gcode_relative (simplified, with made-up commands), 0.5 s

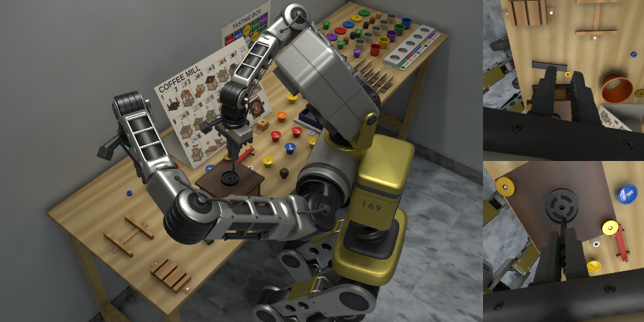R 343 2 194, 2 2 -100, 90 -43 0, 7. L 461 260 304, 0 0 -100, 87 -50 0, 17. Base. Camera -89 894 1140, 30 -65 -70, -91 -41 0

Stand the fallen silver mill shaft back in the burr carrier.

T1 G91 G1 X5.2 Y9.5 Z-1.1 A-0.2 B0.5 C0.0 S0.0
